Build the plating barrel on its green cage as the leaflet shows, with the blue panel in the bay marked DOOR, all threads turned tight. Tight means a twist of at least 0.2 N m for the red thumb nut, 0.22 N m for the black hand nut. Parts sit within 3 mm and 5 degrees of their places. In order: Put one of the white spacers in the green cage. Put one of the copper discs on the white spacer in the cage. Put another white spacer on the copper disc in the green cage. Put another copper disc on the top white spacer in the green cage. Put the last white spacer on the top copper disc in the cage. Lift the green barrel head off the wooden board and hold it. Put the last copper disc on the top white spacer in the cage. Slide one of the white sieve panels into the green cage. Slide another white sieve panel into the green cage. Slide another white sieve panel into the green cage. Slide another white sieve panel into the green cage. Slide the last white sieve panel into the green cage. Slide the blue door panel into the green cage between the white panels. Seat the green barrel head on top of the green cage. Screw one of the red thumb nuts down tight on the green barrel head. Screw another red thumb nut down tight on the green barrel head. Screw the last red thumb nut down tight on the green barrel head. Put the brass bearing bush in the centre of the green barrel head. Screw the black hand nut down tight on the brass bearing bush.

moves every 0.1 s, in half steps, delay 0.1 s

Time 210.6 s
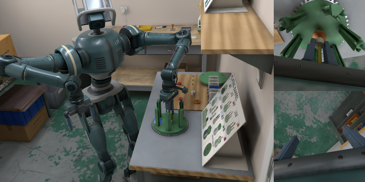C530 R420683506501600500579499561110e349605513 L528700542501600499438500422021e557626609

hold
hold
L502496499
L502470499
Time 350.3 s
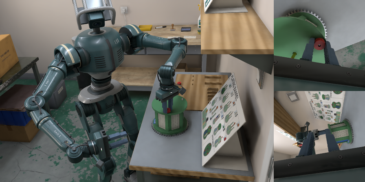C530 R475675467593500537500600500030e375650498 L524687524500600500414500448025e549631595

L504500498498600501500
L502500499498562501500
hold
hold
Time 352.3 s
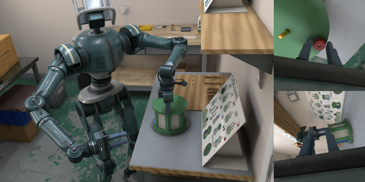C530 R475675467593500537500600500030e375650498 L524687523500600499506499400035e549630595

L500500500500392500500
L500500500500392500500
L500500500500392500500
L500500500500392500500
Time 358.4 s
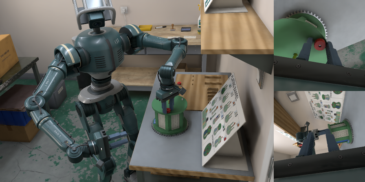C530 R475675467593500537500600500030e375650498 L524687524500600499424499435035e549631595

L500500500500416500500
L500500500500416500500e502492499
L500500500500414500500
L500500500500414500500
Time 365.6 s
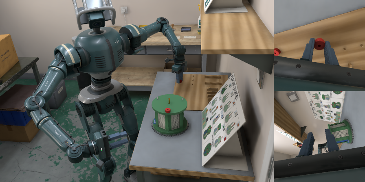C530 R475675467593500537500600500030e375650498 L554704627501600499562500579025e537630698

L491470419500464500500
L491470419500464500500
L492472421498464501500
L492470421498464501500
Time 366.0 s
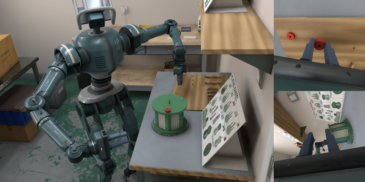C530 R475675467593500537500600500030e375650498 L553699611501600500541500591025e547631687

L491470419500464500500
L491470419500464500500
L491470419500464500500e536488417
L492472421500464500500e527486417
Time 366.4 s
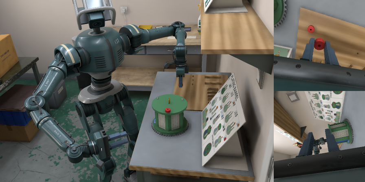C530 R475675467593500537500600500030e375650498 L551692593500600499515501599025e557630670

L491472419500464500500e522486414
L491470419498464501500e516486421
L492468421498464501500
L492470421500464500500
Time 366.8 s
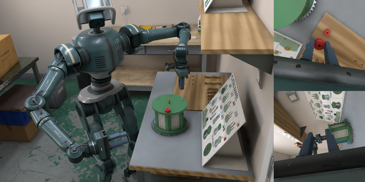C530 R475675467593500537500600500030e375650498 L549685575500600499487501599025e562627652

L491472419499466498500
L491470419499466498500
L493470423500466500500
L493474431498470501500
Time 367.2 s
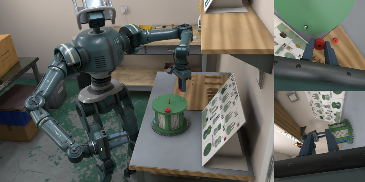C530 R475675467593500537500600500030e375650498 L547678557500600500461501592025e563624633

L494480446500476500500
L498490470500486500500
hold
L500500500
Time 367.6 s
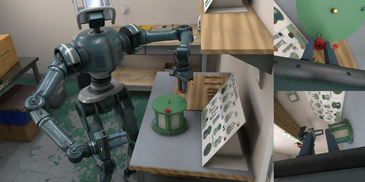C530 R475675467593500537500600500030e375650498 L546675548500600500447500585025e561622622

hold
L500504500
L500524500
L501544502
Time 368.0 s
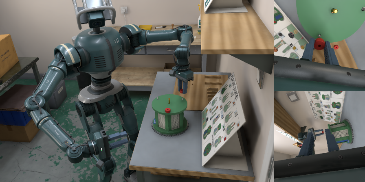C530 R475675467593500537500600500030e375650498 L546676548500600499448501585025e561622622

L501544502
L501532502
L501522502
L500516500
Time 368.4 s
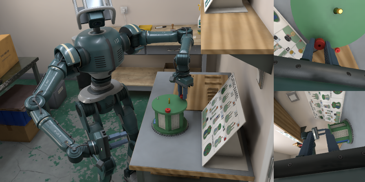C530 R475675467593500537500600500030e375650498 L546684548500600500448500585025e561626622

L500512500
hold
L501502502
hold
L501502502500506500500
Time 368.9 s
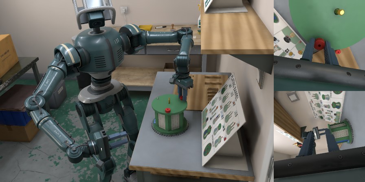C530 R475675467593500537500600500030e375650498 L546686548500600499448501585025e561627622

L501502502500544500500e500496500
L501502502500584500500
L501502502500602500500
L501502502500606500500
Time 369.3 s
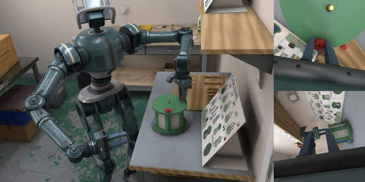C530 R475675467593500537500600500030e375650498 L546686548500600499478501597025e561627622

L501502502500610500500
L501502502499608498500
Re499500498 L501502502498608501500e501496502
L501502502500608500500
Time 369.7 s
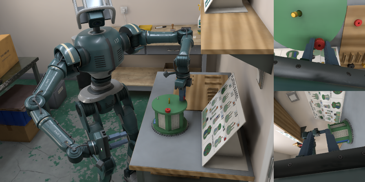C530 R475676467593500537500600500030e375650498 L546686548500600499555501583025e561627622

L501502502500606500500
L501502502500606500500
L501502502500606500500
L501502502500606500500
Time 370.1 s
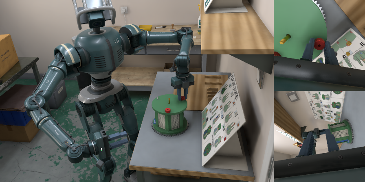C530 R475675467593500537500600500030e375650498 L546686548500600499600500507025e561628622

L501502502500606500500
L501502502500606500500e500498500
L501502502500608500500
L501500502500608500500
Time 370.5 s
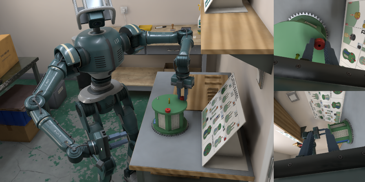C530 R475675467593500537500600500030e375649498 L546686548500600499580500441025e561628622

L501500502500606500500
L501500502500606500500
L501500502500604500500
Re499500498 L501500502500606500500e501496502
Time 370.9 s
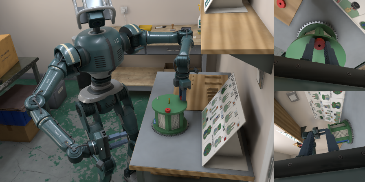C530 R475676467593500537500600501030e375649498 L546686548500600499502499400025e561628622

L501500502498606501500
L501500502498606501500
L501500502499606498500
L501500502499606498500
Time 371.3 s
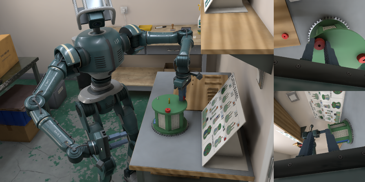C530 R475676467593500537500600501030e375649497 L546686548500600499436499423025e561628622

L501500502500608500500
L501500502500598500510e499494498
L501500502500562500500
L500500500500522500500
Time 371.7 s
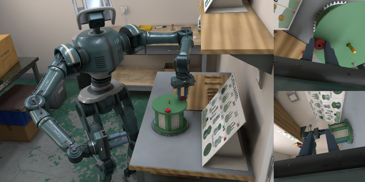C530 R475675467593500537500600500030e375649497 L546686548500600499400500491027e561628622

hold
L500500500500492500500
L500500500500454500500
L500500500500414500500
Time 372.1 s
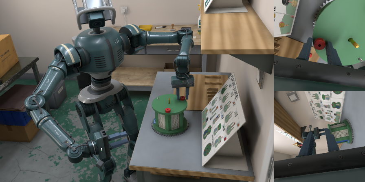C530 R475675467593500537500600500030e375649497 L546686548500600499400500498035e561628622

L500500500500394500500
L500500500500392500500
L500500500500394500500
L500500500500392500500e499494498
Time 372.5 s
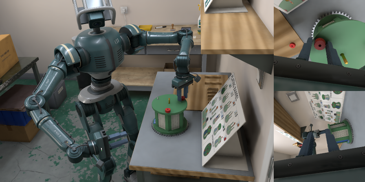C530 R475675467593500537500600500030e375649497 L546686548500600499427499432035e561628622

L500500500500392500500
L500498500500392500500
L500500500500392500500
L500500500500392500500
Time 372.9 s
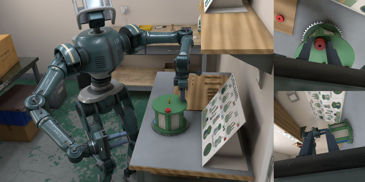C530 R475675467593500537500600500030e375649497 L546686548500600499500499400035e561628622

L500500500500394500500e499494498
L500500500500390500500
L500500500500392500500
L500500500500392500500
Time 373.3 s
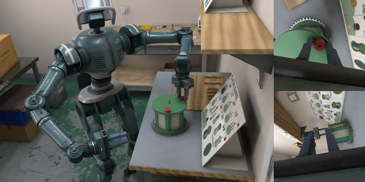C530 R475675467593500537500600500030e375649497 L546686548500600499580499440035e561628622

L500500500500392500500
L500500500500392500500
L500500500500390500500e499494498
L500500500500392500500
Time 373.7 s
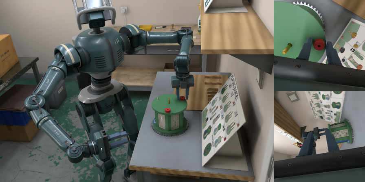C530 R475675467593500537500600500030e375649497 L546686548500600499600500508035e561628622

L500500500500392500500
L500500500500392500500
L500500500500394500500
L500500500500394500500e499492498
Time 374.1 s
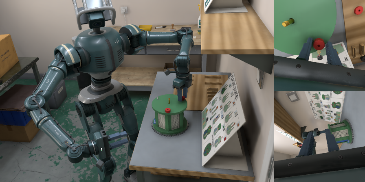C530 R475675467593500537500600500030e375649497 L546686548500600499562501579035e561627622

L500500500500392500500
L500500500500392500500
L500500500500392500500
L500500500500392500500
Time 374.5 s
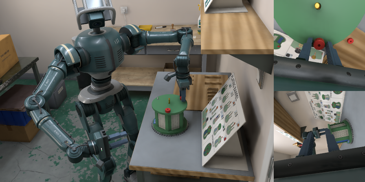C530 R475675467593500537500600500030e375649497 L546686548500600499485501599035e561627622

L500500500501394502500
L500500500501402502500
L500500500500438500500
hold
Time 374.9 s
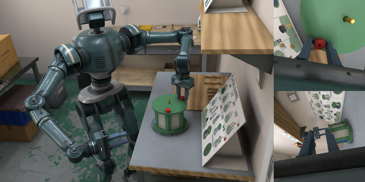C530 R475675467593500537500600500030e375649497 L546686548500600499419500558035e561627622

hold
L500500500500500500466
hold
hold
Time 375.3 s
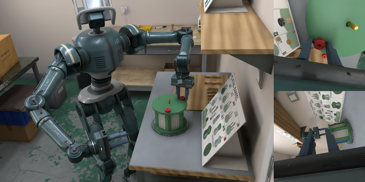C530 R475675467593500537500600500030e375649497 L546686548500600499413500550034e561627622

hold
L500500500500508500500
L500500500500546500500e499492498
L500500500500586500500
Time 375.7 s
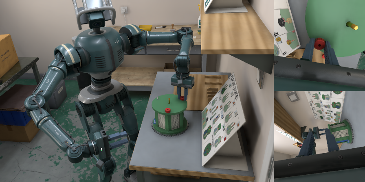C530 R475675467593500537500600500030e375649497 L546686548500600499415500552025e561627622

L500500500500606500500
L500500500500608500500
L498500501500608500500
L498500501500608500500
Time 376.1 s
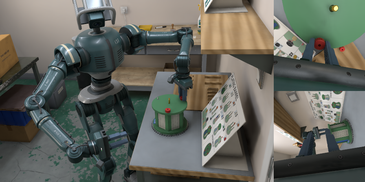C530 R475675467593500537500600500030e375649497 L546686548500600499471501596025e561627622

L498500501500608500500
L499500503500610500500e500498500
Re497506503 L499500503500608500500
L499500503500600500500
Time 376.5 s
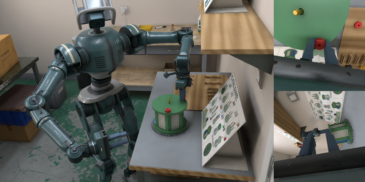C530 R475675467593500537500600500030e375649497 L546686548500600499551501586025e561627622

L499500503500562500500
L499500503500522500500
hold
hold
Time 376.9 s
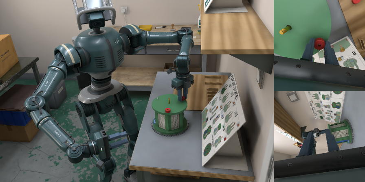C530 R475675467593500537500600500030e375650498 L546686548500600499585500553025e561627622

L500500504500544500500
L500500504500590500500
L500500504500606500500e501498502
L502500504500606500500
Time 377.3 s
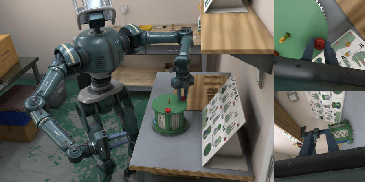C530 R475676467593500537500600501030e375650498 L546686548500600499598500521025e561628622

L502500504500608500500
L502500504500608500500
L502500504500608500500
L502500504500606500500
